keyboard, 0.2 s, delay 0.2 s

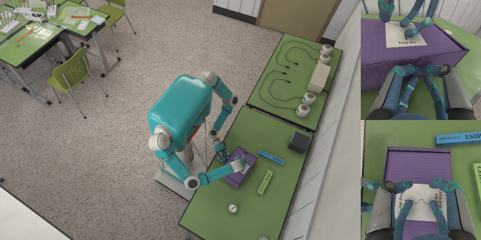R 364 1622 679, 35 82 45, 23 40 -89, 50, tips 0 -30 124, 29 0 123, 0 34 124, -33 0 125. L 270 1681 726, 41 36 -84, -37 -77 -52, 20, tips 0 16 123, 11 0 121, 0 -17 123, -17 0 123. Base. Camera 2501, -3 84 54, 100 4 0

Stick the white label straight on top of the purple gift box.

R> a3 w4 z2 middle 0 -1 -1 ring 1 0 0 L> x1 index 3 0 0
